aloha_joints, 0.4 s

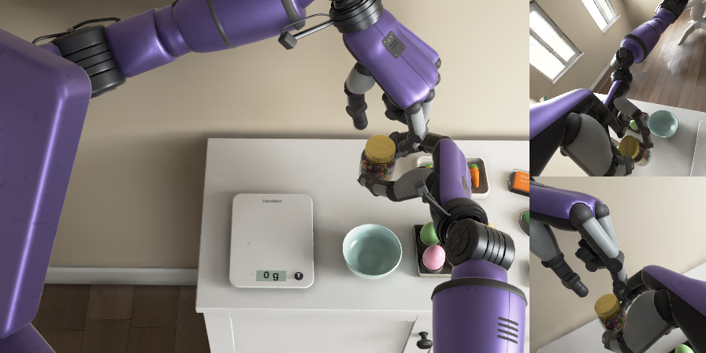R joints 45 26 -49 80 76 -38 34, 865 -7 141, -14 80 -58, 98 17 0, 60, tips 26 38 217, 42 123 220, 11 125 219, -18 75 98, -39 73 89. L joints 65 8 -44 66 70 -83 -39, 864 2 243, 0 0 -100, -17 98 0, 43, tips 26 -34 218, 26 -130 219, 11 -76 130, -17 -70 116, -37 -68 104. Torso joints 560. Camera 105 -477 1405, 38 40 -83, 72 -70 -1
[1.138, 0.146, -0.768, 1.151, 1.222, -1.451, -0.683, 0.26, 0.026, -0.034, 0.218, 0.026, -0.130, 0.219, 0.011, -0.076, 0.130, -0.017, -0.070, 0.116, -0.037, -0.068, 0.104, 0.787, 0.448, -0.863, 1.404, 1.320, -0.670, 0.589, 0.35, 0.026, 0.038, 0.217, 0.042, 0.123, 0.220, 0.011, 0.125, 0.219, -0.018, 0.075, 0.098, -0.039, 0.073, 0.089, 0.560]

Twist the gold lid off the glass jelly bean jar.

[1.135, 0.146, -0.769, 1.151, 1.221, -1.448, -0.684, 0.26, 0.026, -0.034, 0.218, 0.026, -0.130, 0.219, 0.011, -0.076, 0.130, -0.017, -0.070, 0.115, -0.037, -0.068, 0.104, 0.787, 0.447, -0.862, 1.401, 1.323, -0.670, 0.585, 0.27, 0.030, 0.064, 0.212, 0.040, 0.111, 0.217, 0.011, 0.111, 0.215, -0.018, 0.075, 0.098, -0.038, 0.072, 0.089, 0.560]
